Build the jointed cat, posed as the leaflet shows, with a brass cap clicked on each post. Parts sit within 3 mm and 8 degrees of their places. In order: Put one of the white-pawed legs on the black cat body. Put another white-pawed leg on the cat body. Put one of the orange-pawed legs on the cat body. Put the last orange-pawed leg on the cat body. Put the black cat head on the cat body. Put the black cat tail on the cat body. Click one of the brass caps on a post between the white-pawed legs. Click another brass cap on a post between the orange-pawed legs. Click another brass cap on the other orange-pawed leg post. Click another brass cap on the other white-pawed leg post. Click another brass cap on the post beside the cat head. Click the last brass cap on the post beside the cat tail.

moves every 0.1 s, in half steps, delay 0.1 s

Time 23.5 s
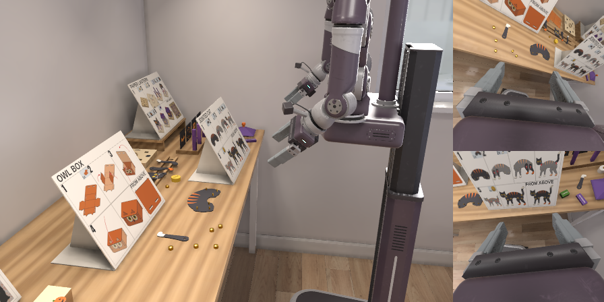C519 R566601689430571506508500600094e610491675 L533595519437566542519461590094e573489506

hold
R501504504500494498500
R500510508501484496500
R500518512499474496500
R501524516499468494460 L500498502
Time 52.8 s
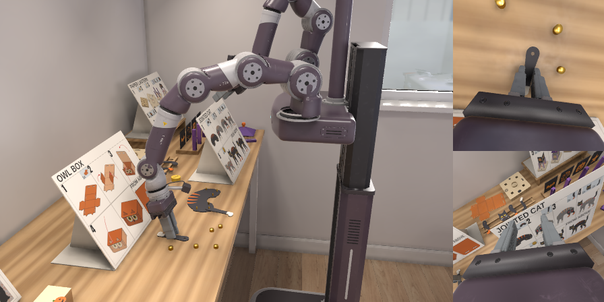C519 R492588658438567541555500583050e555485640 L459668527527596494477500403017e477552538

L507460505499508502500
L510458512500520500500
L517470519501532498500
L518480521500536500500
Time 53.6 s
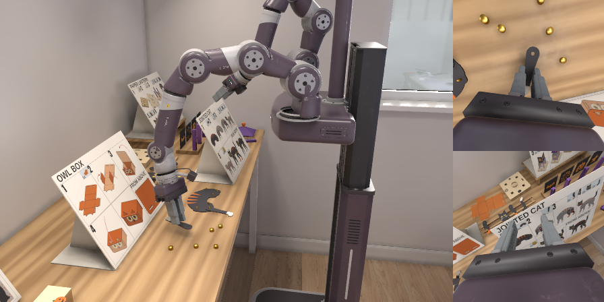C519 R492588658438567541555500583050e555485640 L464659533522596483442499419017e478540545

L517490523501538498500
Re502500501 L517492523500538500500e499484527
L517494523500538500500
L517494523500538500500
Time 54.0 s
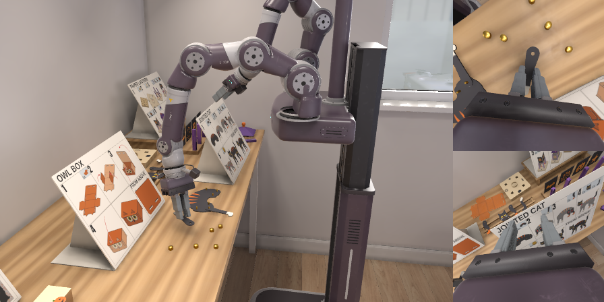C519 R492588658438567541555500583050e555485640 L467657538517596478421500438017e479536551

L515494522500538500500
L518494521500538500500
L517496523500538500500
L517496523500538500500
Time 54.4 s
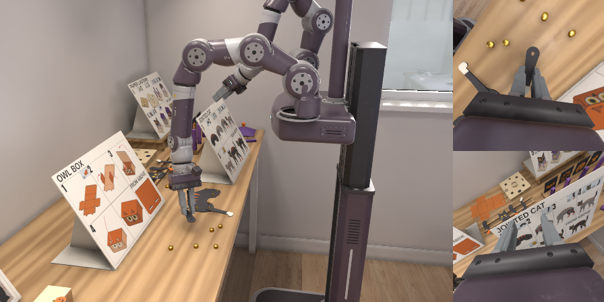C519 R492588658438567541555500583050e555485640 L470657543510596474407499463017e480534557

L517496523500538500500
L517496523502538501500
L517496523502538501500
L517498523500538500500
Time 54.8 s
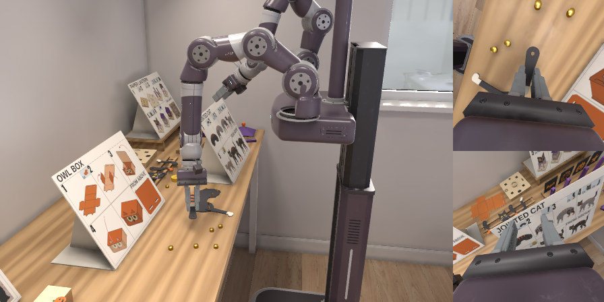C519 R492588658438567541555500583050e555485640 L473656548502596473400499490017e484532562

L517498523500538500500
L517498523501536498500
L517498525500538500500
L517500523500538500500
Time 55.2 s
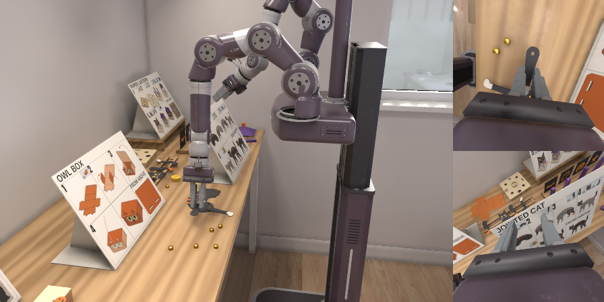C519 R492588658438567541555500583050e555485640 L477656554494596473402500522017e491532567

L517500523500538500500
L517498523500538500500
L517498525500538500500
L518500526502538501500
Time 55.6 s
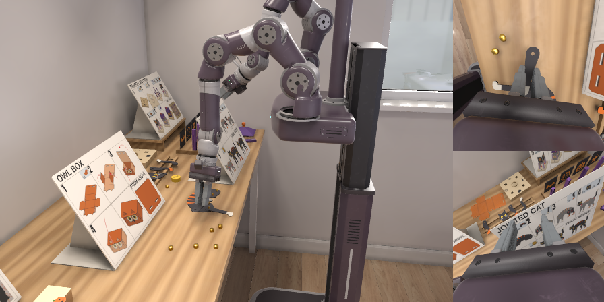C519 R492588658438567541555500583050e555485640 L479656558487596475411500545017e495532570

L517500525502538501500
L517498523500538500500
R503498499 L517498525501538498500
L517500525501538498500
